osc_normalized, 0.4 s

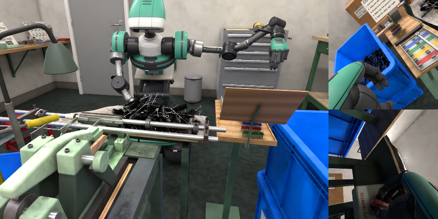R 695 136 603, 100 -9 0, 7 77 64, 10, tips 15 32 124, 24 57 125, 5 57 126, -10 43 57, -22 42 51. L 488 666 871, -1 0 -100, -100 9 1, 27, tips 15 -26 124, 23 -68 125, 7 -68 125, -10 -40 66, -21 -39 60. Base. Camera 1606 243 1092, -92 -10 -39, -10 99 -1

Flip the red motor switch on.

[0.000, -0.001, 0.002, 0.000, 0.000, 0.000, 0.04, -0.012, -0.225, 0.048, 0.014, 0.177, 0.023, 0.005, 0.197, 0.034, 0.001, -0.020, 0.042, 0.003, -0.018, 0.040, 0.000, 0.000, 0.000, 0.000, 0.000, 0.000, 0.43, 0.000, 0.000, 0.000, 0.000, 0.000, 0.000, 0.000, 0.000, 0.000, 0.000, 0.000, 0.000, 0.000, 0.000, 0.000, 0.000, 0.000, 0.000]
